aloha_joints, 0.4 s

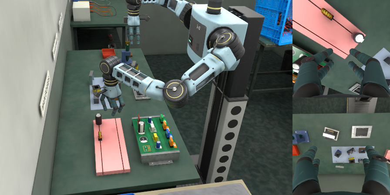R joints 116 85 -104 128 -81 98 133, 361 -323 277, 0 0 -100, 0 100 0, 112, tips 19 -66 131, 19 66 131, -19 66 131, -19 -66 131. L joints 52 20 -54 80 -128 102 -11, 518 112 105, -2 0 -100, 57 -82 -1, 38, tips 18 27 131, 19 -27 131, -19 -27 131, -19 27 131. Torso joints 745. Base. Camera 596 1181 826, -18 -83 -52, -98 19 4
[0.912, 0.354, -0.941, 1.403, -2.233, 1.775, -0.187, 0.34, 0.018, 0.027, 0.131, 0.019, -0.027, 0.131, -0.019, -0.027, 0.131, -0.019, 0.027, 0.131, 2.029, 1.481, -1.815, 2.227, -1.408, 1.715, 2.324, 1.00, 0.019, -0.066, 0.131, 0.019, 0.066, 0.131, -0.019, 0.066, 0.131, -0.019, -0.066, 0.131, 0.745, 0.000, 0.000, 0.000]

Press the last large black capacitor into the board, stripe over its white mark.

[0.989, 0.110, -0.888, 0.998, -2.378, 1.673, 0.278, 0.34, 0.018, 0.027, 0.132, 0.019, -0.028, 0.131, -0.019, -0.027, 0.131, -0.019, 0.027, 0.131, 2.030, 1.482, -1.814, 2.228, -1.407, 1.715, 2.324, 1.00, 0.019, -0.066, 0.131, 0.019, 0.066, 0.131, -0.019, 0.066, 0.131, -0.019, -0.066, 0.131, 0.746, 0.000, 0.000, 0.000]
